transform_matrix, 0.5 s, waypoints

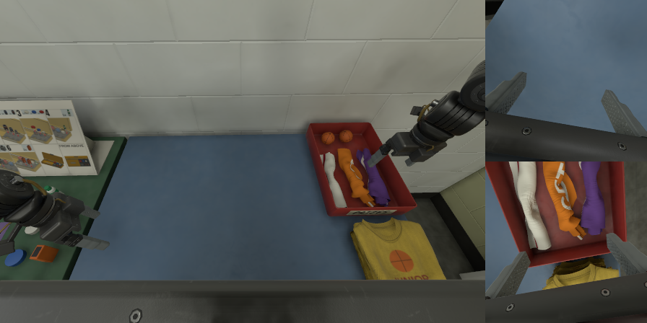R 469 -449 1020, 10 0 -100, 3 -100 0, 108. L 282 378 986, 1 -31 -95, 75 63 -20, 105. Base. Head 0 54. Camera 123 0 1508, 58 0 -81, 0 -100 0
right matrix: 0.995 0.028 0.098 0.469 0.028 -1.000 0.004 -0.449 0.098 -0.001 -0.995 1.020; gripper: 0.108
left matrix: -0.663 0.749 0.009 0.282 0.709 0.632 -0.313 0.378 -0.240 -0.201 -0.950 0.986; gripper: 0.105
base: 0.000 0.000 0.000
head: -0.001 0.949

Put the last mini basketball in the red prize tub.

right matrix: 1.000 0.029 0.000 0.411 0.029 -1.000 0.004 -0.459 0.000 -0.004 -1.000 1.026
left matrix: -0.663 0.749 0.010 0.282 0.709 0.632 -0.313 0.378 -0.241 -0.201 -0.950 0.986
head: -0.002 0.949
